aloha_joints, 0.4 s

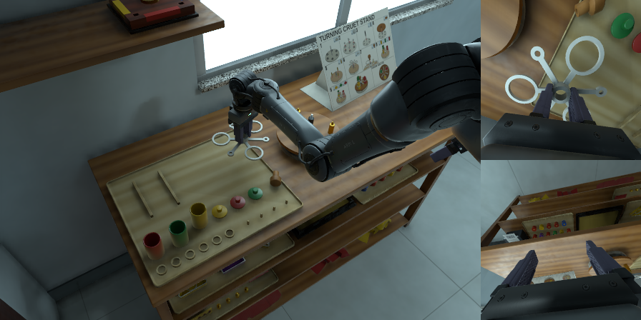R joints -35 19 -16 135 -11 -71 17, 287 -158 144, 40 14 -91, -34 94 0, 94. L joints 22 8 14 71 22 -94 0, 533 425 100, 1 0 -100, -61 79 0, 32. Torso joints 568. Base. Camera -324 625 923, 67 -15 -73, -22 -98 0
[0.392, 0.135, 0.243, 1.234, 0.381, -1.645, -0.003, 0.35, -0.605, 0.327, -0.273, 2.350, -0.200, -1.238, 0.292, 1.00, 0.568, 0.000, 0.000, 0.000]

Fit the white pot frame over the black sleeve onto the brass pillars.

[0.369, 0.106, -0.028, 1.423, 0.456, -1.816, 0.165, 0.01, -0.606, 0.327, -0.273, 2.351, -0.200, -1.237, 0.292, 1.00, 0.568, 0.000, 0.000, 0.000]
